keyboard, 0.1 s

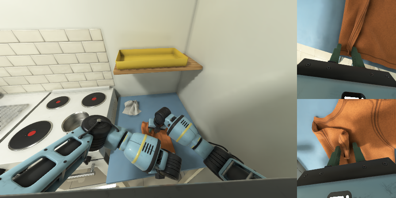R 34 623 390, -22 97 12, 97 23 0, 36. L 17 624 173, -33 91 24, 94 31 13, 31. Base. Head -3 40. Camera 1448, 0 64 76, 100 0 0

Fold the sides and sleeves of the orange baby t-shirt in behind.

R> d5 r6 L> d3 r5
